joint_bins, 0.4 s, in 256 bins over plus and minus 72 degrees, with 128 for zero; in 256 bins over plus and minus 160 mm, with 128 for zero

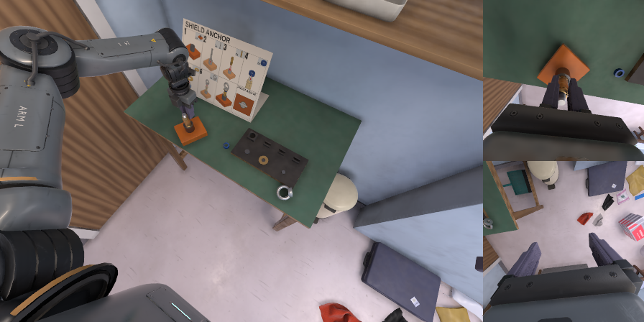R joints -26 130 18 106 -65 30 -53, 448 -437 333, 1 1 -100, 1 -100 -1, 94. L joints 99 52 -127 70 -67 16 -69, 515 491 119, -7 0 -100, 3 -100 0, 21. Torso joints 559. Base. Head 33 66. Camera 210 33 769, 34 22 -91, 55 -84 0

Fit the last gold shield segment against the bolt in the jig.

128 128 128 128 128 128 128 255 128 128 128 128 127 128 128 83 128 128 128 128 128 128
